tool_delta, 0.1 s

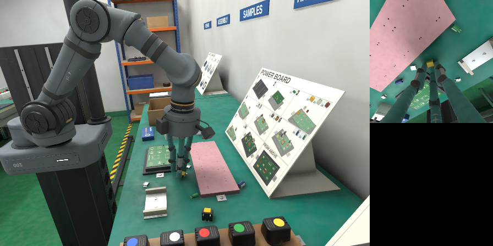R -45 374 570, -13 99 6, 8 7 -99, 22. Base. Camera 396, -3 36 93, 100 7 0

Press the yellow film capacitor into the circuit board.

R506481490499488485498 B500500500
